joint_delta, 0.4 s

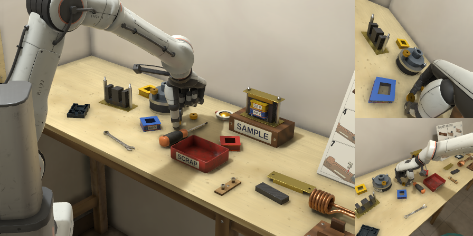R joints 49 19 105 34 35 -75, 534 -403 21, 1 0 -100, 96 -27 1, 10, tips 22 44 176, 22 86 178, 9 64 88, -14 61 80, -31 59 72. Torso joints 371. Base. Camera -1066 -263 799, 90 -8 -43, -8 -100 1

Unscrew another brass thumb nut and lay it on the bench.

R500501500499499501504t500497500i499503500m500500500r500500499l501500501 B500500500
